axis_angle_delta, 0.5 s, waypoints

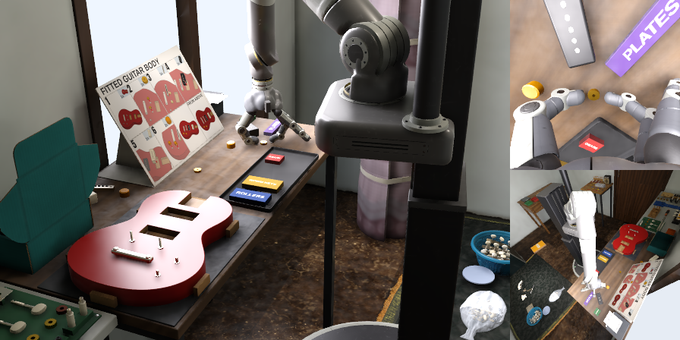R 408 -379 6, 0 0 -100, -89 -46 0, 31, tips 0 -29 158, 30 123 158, 0 26 160, -30 125 157. Base. Camera -62 1448 855, 24 -86 -45, -97 -25 -3

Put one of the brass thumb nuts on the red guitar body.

position: 0.1 0.0 -0.2; rotation: -0.57 -0.81 0.12 0.1; gripper: 2.3; thumb: 0.0 0.5 0.0; index: 0.0 0.1 -0.1; middle: 0.0 -0.5 0.0; ring: 0.0 0.0 0.0
base: 0.0 0.0 0.0
